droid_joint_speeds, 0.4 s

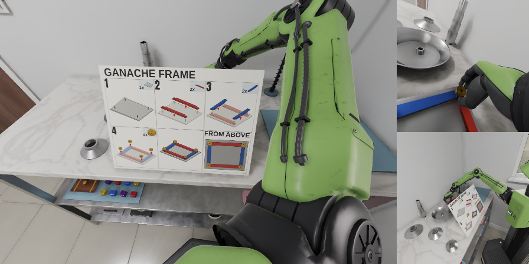R joints -47 131 73 24 134, 595 -477 38, 3 10 -99, 100 1 3, 27, tips 10 26 123, 23 68 126, 5 69 126, -10 43 56. Torso joints 555. Base. Head -38 48. Camera 112 -49 448, 53 -41 -74, -62 -79 0

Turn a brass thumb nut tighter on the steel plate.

[0.00, 0.01, 0.00, 0.00, 0.01, 0.63, 0.007, -0.003, 0.002, 0.000, 0.003, 0.000, 0.001, 0.002, 0.000, 0.000, -0.004, 0.018, 0.000, 0.000, 0.000, 0.000, 0.00, 0.00]
